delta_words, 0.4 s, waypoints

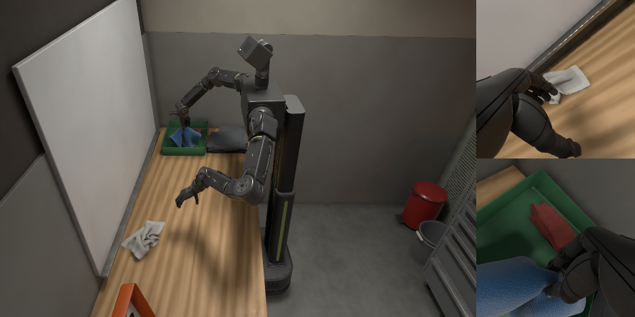R -344 1112 1853, 0 98 -21, -1 21 98, 5, tips 4 22 104, 18 38 104, 3 41 107, -11 41 103, -23 74 92. L -214 1073 1101, 0 100 1, 99 0 11, 70, tips 12 2 104, 18 -81 106, 3 -81 105, -11 -81 102, -23 -80 89. Base. Camera 1254, 1 59 81, 100 -2 0

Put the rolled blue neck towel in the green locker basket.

R down 25 near 38 tipaway 0 close 5t514544477i496479487m502487491r502493496l500500500 L right 0 close 1t500500501i500501500r500500500l500501500 B500500500
